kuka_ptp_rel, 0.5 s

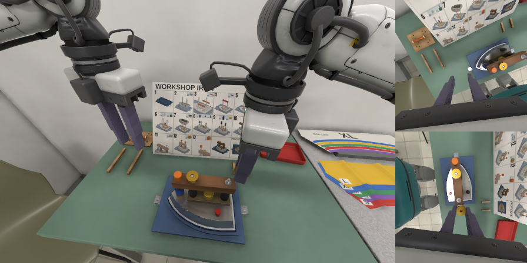R joints 103 25 -73 112 -70 105 -166, 340 -65 189, 0 1 -100, 98 -22 0, 27. L joints 120 49 -89 112 -62 104 -129, 371 202 221, 0 0 -100, -26 -96 0, 40. Torso joints 264. Base. Camera 155 11 444, 77 9 -63, 12 -99 0

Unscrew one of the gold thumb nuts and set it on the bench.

R: PTP_REL {A1 -0.19, A2 17.06, A3 -1.38, A4 2.64, A5 -0.74, A6 1.67, A7 4.67}
R: GRIP(0.0)
L: PTP_REL {A1 -0.60, A2 -13.14, A3 2.49, A4 -0.82, A5 2.60, A6 -4.03, A7 -8.60}
